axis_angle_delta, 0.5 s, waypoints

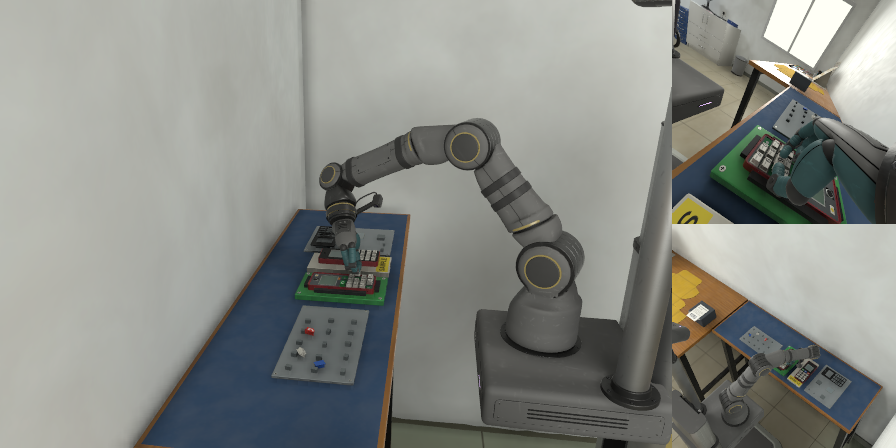R 424 -31 35, -29 14 -95, 1 99 14, 4, tips 14 26 91, 15 48 92, 5 36 57. Base. Camera 277 1026 538, 17 -92 -35, -98 -18 0

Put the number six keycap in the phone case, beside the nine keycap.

position: 0.0 -0.2 -0.9; rotation: -0.40 -0.27 -0.88 6.3; gripper: 0.0; thumb: 0.1 0.4 -0.2; index: 0.1 -0.3 -0.2; middle: 0.0 0.0 0.0
